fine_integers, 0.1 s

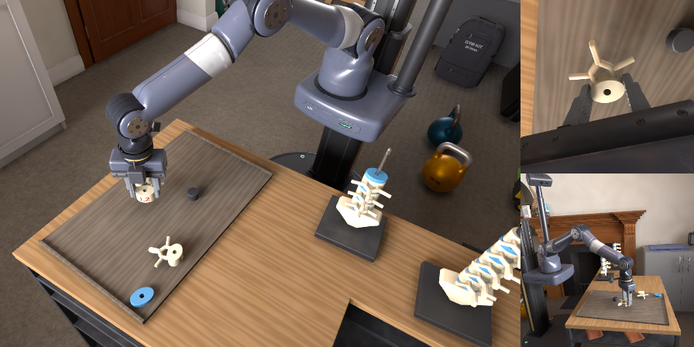R 681 -180 56, 1 0 -100, -66 75 0, 44. Base. Camera 988 310 716, -59 -35 -73, -59 80 9
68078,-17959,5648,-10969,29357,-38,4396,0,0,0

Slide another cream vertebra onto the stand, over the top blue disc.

66780,-15825,10510,-12566,28720,-13,3398,-17,15,1
